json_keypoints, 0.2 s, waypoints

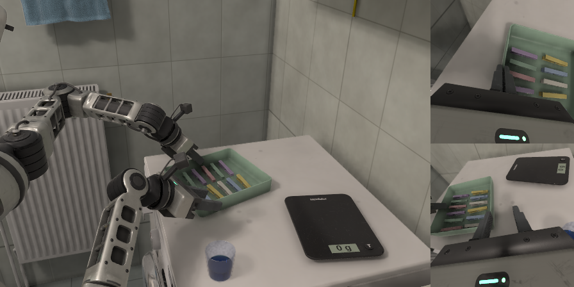R 439 274 84, 63 61 -48, 70 -72 0, 45. L 365 526 35, 48 43 -77, 66 -75 0, 2. Camera 568 -461 625, -14 87 -47, 99 16 0
{"right": {"points": [363.6, 201.0, 142.3, 416.5, 297.2, 84.3, 461.4, 250.9, 84.2]}, "left": {"points": [307.2, 474.9, 126.6, 372.4, 517.9, 34.7, 357.6, 534.7, 34.8]}}

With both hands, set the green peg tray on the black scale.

{"right": {"points": [363.5, 200.8, 141.8, 416.4, 297.1, 83.7, 461.4, 250.8, 83.8]}, "left": {"points": [318.5, 430.9, 124.6, 381.3, 476.9, 32.7, 367.6, 491.4, 32.8]}}
